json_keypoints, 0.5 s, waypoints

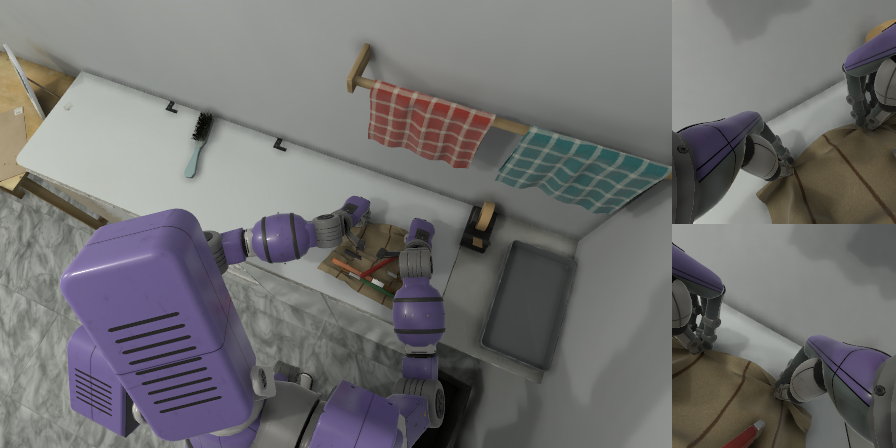R 550 -142 824, 9 14 -99, 100 -1 9, 0, tips 14 41 125, 20 52 126, 4 50 125, -12 47 122. L 552 -4 825, 9 -14 -99, -100 2 -9, 0, tips 14 -40 125, 22 -51 126, 4 -50 125, -12 -47 122. Base. Camera 144 -190 1965, 30 21 -93, 39 -92 -8
{"right": {"points": [539.0, -157.9, 942.6, 540.2, -141.5, 823.4, 560.2, -141.7, 825.2], "thumb": [14.5, 40.5, 125.3], "index": [20.2, 51.8, 126.0], "middle": [4.3, 50.3, 124.9], "ring": [-12.4, 47.2, 121.6]}, "left": {"points": [541.1, 13.0, 943.7, 541.6, -3.9, 824.5, 561.5, -4.3, 826.3], "thumb": [14.3, -40.0, 125.2], "index": [21.5, -51.4, 126.0], "middle": [4.0, -50.3, 125.0], "ring": [-12.4, -46.6, 122.0]}, "base": [0.0, 0.0, 0.000]}

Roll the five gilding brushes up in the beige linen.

{"right": {"points": [539.0, -158.0, 942.6, 540.0, -141.6, 823.3, 560.4, -141.8, 825.2], "thumb": [17.0, 60.9, 117.4], "index": [19.6, 39.3, 120.9], "middle": [4.6, 46.2, 123.0], "ring": [-12.4, 47.1, 121.6]}, "left": {"points": [541.1, 13.0, 943.6, 529.2, -3.6, 823.3, 573.9, -4.4, 827.4], "thumb": [15.2, -23.1, 124.0], "index": [21.4, -68.9, 126.1], "middle": [4.0, -68.9, 125.0], "ring": [-12.6, -70.7, 121.9]}}
